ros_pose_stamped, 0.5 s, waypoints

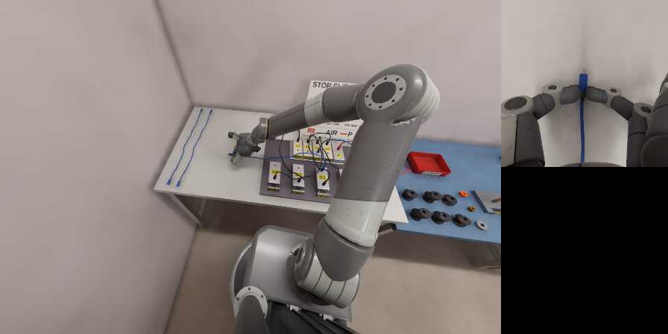R 503 372 852, 6 57 -82, 100 2 8, 5, tips 0 -17 158, 30 118 163, 0 12 160, -30 118 163. Base. Head 13 57. Camera 8 172 1545, 53 12 -84, 22 -98 0
pose: {position: {x: 0.5029, y: 0.3718, z: 0.8516}, orientation: {x: -0.658, y: -0.690, z: -0.238, w: 0.187}}
gripper: {position: 0.0054}
thumb: {thumb_x: 0.0000, thumb_y: -0.0172, thumb_z: 0.1580}
index: {index_x: 0.0303, index_y: 0.1175, index_z: 0.1632}
middle: {middle_x: 0.0000, middle_y: 0.0115, middle_z: 0.1604}
ring: {ring_x: -0.0303, ring_y: 0.1179, ring_z: 0.1626}
base: {forward: 0.0000, left: 0.0000, turn_left: 0.000}
head: {pan: 0.220, tilt: 0.997}

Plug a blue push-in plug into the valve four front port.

pose: {position: {x: 0.5028, y: 0.3724, z: 0.8623}, orientation: {x: -0.659, y: -0.688, z: -0.239, w: 0.186}}
gripper: {position: 0.0000}
thumb: {thumb_x: 0.0000, thumb_y: -0.0100, thumb_z: 0.1546}
index: {index_x: 0.0303, index_y: 0.1138, index_z: 0.1664}
middle: {middle_x: 0.0000, middle_y: 0.0010, middle_z: 0.1551}
ring: {ring_x: -0.0303, ring_y: 0.1077, ring_z: 0.1693}
base: {forward: 0.0001, left: 0.0000, turn_left: 0.000}
